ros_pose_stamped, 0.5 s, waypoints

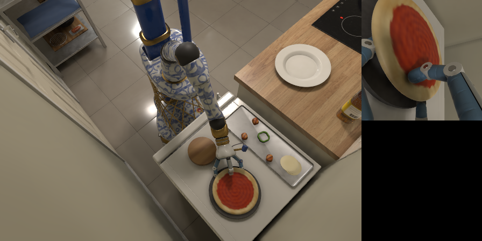R 730 -59 55, 88 -24 -41, -3 -89 46, 78, tips 0 -65 146, -10 -6 123, -56 31 147. Base. Camera 869 -254 1135, -42 11 -90, 47 88 -11
pose: {position: {x: 0.7297, y: -0.0592, z: 0.0551}, orientation: {x: 0.833, y: 0.110, z: 0.500, w: 0.210}}
gripper: {position: 0.0777}
thumb: {thumb_x: 0.0000, thumb_y: -0.0648, thumb_z: 0.1462}
index: {index_x: -0.0100, index_y: -0.0059, index_z: 0.1230}
middle: {middle_x: -0.0561, middle_y: 0.0311, middle_z: 0.1467}
base: {forward: 0.0000, left: 0.0000, turn_left: 0.000}

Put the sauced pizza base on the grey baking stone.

pose: {position: {x: 0.7242, y: -0.0568, z: 0.0557}, orientation: {x: 0.868, y: 0.113, z: 0.446, w: 0.186}}
gripper: {position: 0.1353}
thumb: {thumb_x: 0.0000, thumb_y: -0.0873, thumb_z: 0.1448}
index: {index_x: 0.0477, index_y: 0.0275, index_z: 0.1463}
middle: {middle_x: -0.0782, middle_y: 0.0452, middle_z: 0.1435}
base: {forward: 0.0000, left: -0.0001, turn_left: 0.000}
